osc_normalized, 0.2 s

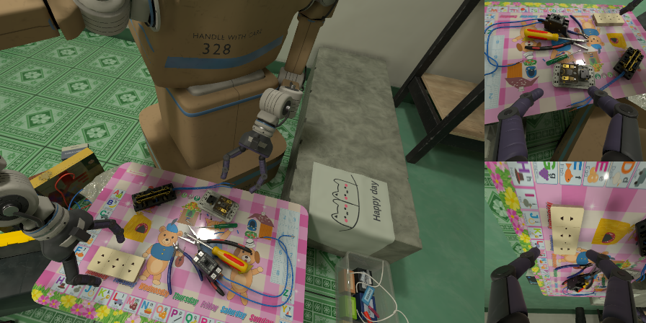R 382 -454 334, 24 25 -94, -71 70 0, 74, tips 0 -49 146, 0 42 147. L 352 -101 341, 31 -60 -74, -80 -59 14, 72, tips 0 45 146, 0 -44 147. Camera 638 -340 890, -48 40 -78, 53 84 11

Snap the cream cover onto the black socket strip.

[0.000, 0.000, 0.000, 0.000, 0.000, 0.000, -0.12, 0.000, 0.007, 0.000, 0.000, 0.043, 0.006, -0.111, -0.195, -0.040, -0.122, -0.076, -0.253, -0.15, 0.000, 0.000, 0.000, 0.000, 0.000, 0.000]
